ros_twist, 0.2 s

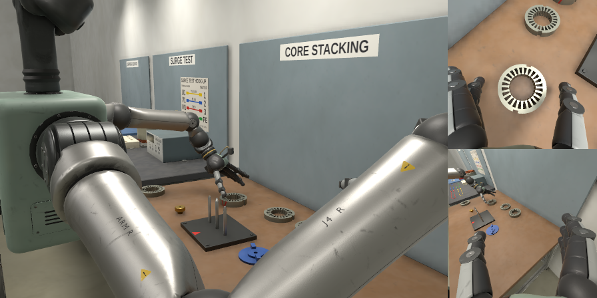R 527 -444 301, 61 72 -33, 75 -66 -4, 126, tips 0 -75 145, 23 74 147, 0 74 147, -23 74 147. L 713 325 60, 30 -58 -76, -88 -47 0, 126, tips 0 76 145, 23 -101 131, 0 -74 147, -23 -102 129. Base. Camera -37 -800 499, 52 83 -21, 85 -53 -1

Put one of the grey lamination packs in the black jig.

right_twist: {linear: {x: 0.000, y: 0.000, z: 0.000}, angular: {x: 0.00, y: 0.00, z: 0.00}}
right_gripper: {position: 0.126}
right_thumb: {thumb_x: 0.000, thumb_y: 0.000, thumb_z: 0.000}
right_index: {index_x: 0.000, index_y: 0.000, index_z: 0.000}
right_middle: {middle_x: 0.000, middle_y: 0.000, middle_z: 0.000}
right_ring: {ring_x: 0.000, ring_y: 0.000, ring_z: 0.000}
left_twist: {linear: {x: 0.000, y: 0.003, z: 0.002}, angular: {x: 0.00, y: 0.02, z: 0.01}}
left_gripper: {position: 0.126}
left_thumb: {thumb_x: 0.000, thumb_y: 0.000, thumb_z: 0.000}
left_index: {index_x: 0.000, index_y: 0.000, index_z: 0.000}
left_middle: {middle_x: 0.000, middle_y: 0.000, middle_z: 0.000}
left_ring: {ring_x: 0.000, ring_y: 0.000, ring_z: 0.000}
cmd_vel: {linear: {x: 0.000, y: 0.000}, angular: {z: 0.00}}
